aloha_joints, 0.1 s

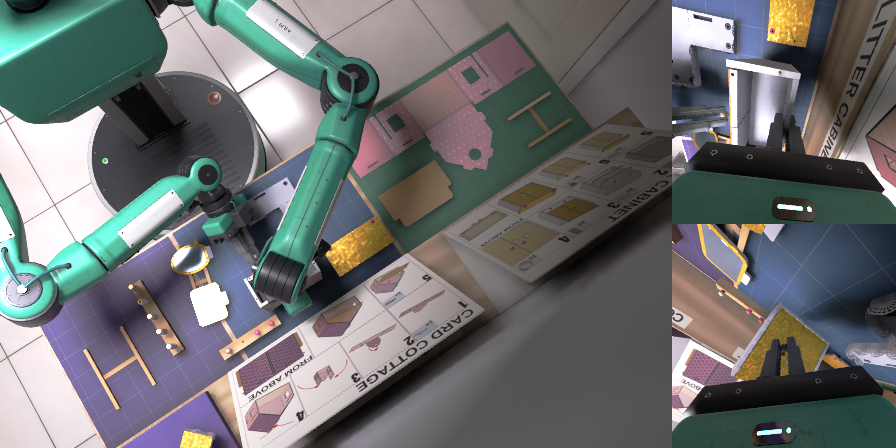R joints 88 6 -107 110 -150 93 63, 569 75 77, 81 0 -59, -44 66 -61, 10. L joints 86 24 -81 78 -95 96 -37, 683 109 124, 0 0 -100, 100 0 0, 5. Torso joints 564. Base. Camera 821 137 1288, -17 10 -98, 53 85 0
[1.497, 0.417, -1.420, 1.363, -1.666, 1.670, -0.638, 0.05, 1.537, 0.105, -1.874, 1.914, -2.614, 1.618, 1.097, 0.09, 0.564, 0.000, 0.000, 0.000]

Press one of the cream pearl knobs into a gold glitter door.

[1.492, 0.418, -1.423, 1.365, -1.670, 1.664, -0.637, 0.00, 1.525, 0.048, -1.908, 1.873, -2.683, 1.643, 1.447, 0.00, 0.568, 0.000, 0.000, 0.000]
